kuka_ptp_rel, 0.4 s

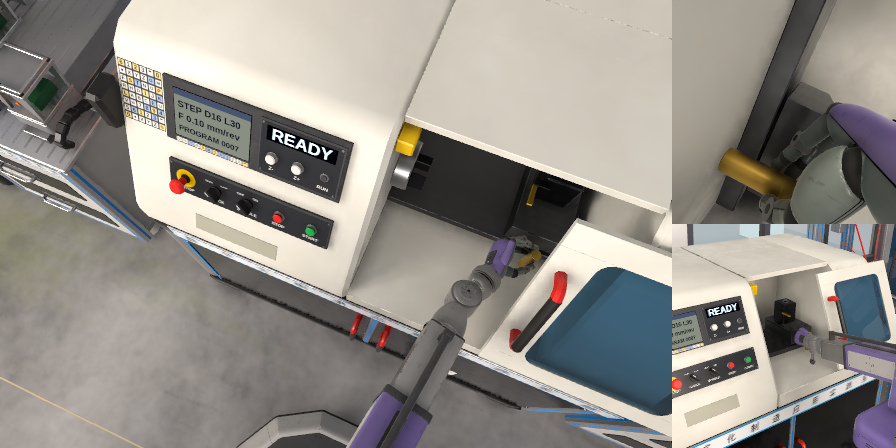R joints 12 73 148 -94 -15 20, 816 -243 56, 39 -86 -33, 91 41 0, 21, tips 15 28 123, 21 64 123, 4 64 123, -13 63 120, -28 60 108. Torso joints 625. Camera 348 44 1169, 31 14 -94, 39 -92 0

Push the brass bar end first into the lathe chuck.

GRIP(4.3)
SET_thumb({thumb_x 2.0, thumb_y 16.2, thumb_z -6.5})
SET_index({index_x -1.0, index_y -8.5, index_z -2.2})
SET_middle({middle_x -0.1, middle_y -2.3, middle_z -1.5})
SET_ring({ring_x -0.2, ring_y -1.5, ring_z -0.5})
SET_little({little_x 0.9, little_y 1.7, little_z 0.0})
